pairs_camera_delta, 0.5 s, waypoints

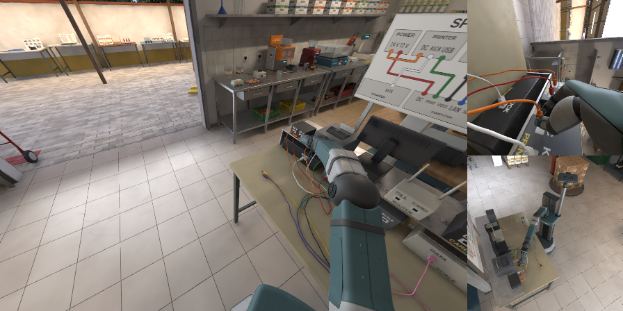R 452 -56 919, 62 29 73, -45 -62 64, 0, tips 15 36 124, 17 56 125, 6 39 69. Base. Head 32 42. Camera 766, 0 -74 -67

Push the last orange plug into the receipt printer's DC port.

position x=+12 y=-4 z=+5 rotation rx=-0.9 ry=+0.4 rz=-0.6 thumb thumb_x=+4 thumb_y=+24 thumb_z=-10 index index_x=+3 index_y=-22 index_z=-10 middle middle_x=+0 middle_y=+0 middle_z=+0 | base forward=+0 left=+0 turn_left=+0.0
